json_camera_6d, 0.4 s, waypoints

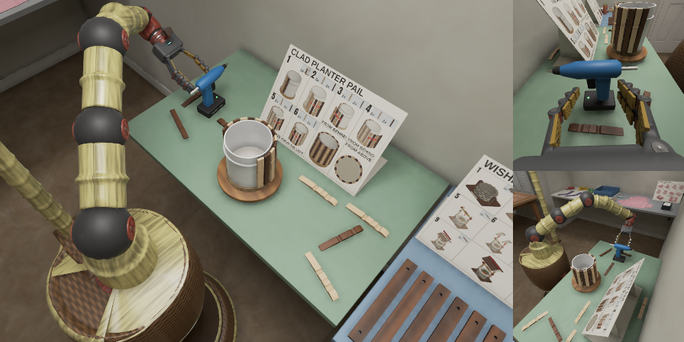R -201 -317 1276, 69 71 12, -61 66 -44, 80. Base. Camera 1001, 0 -55 -83
{"arm": {"position": [-0.201, -0.317, 1.276], "rotation": [0.390, -0.232, -0.891, -0.605, 0.664, -0.438], "gripper": 0.080}, "base": [0.000, 0.000, 0.000]}

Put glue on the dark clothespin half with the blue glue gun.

{"arm": {"position": [-0.163, -0.278, 1.283], "rotation": [0.394, -0.235, -0.889, -0.598, 0.669, -0.442], "gripper": 0.080}, "base": [0.000, 0.000, 0.000]}
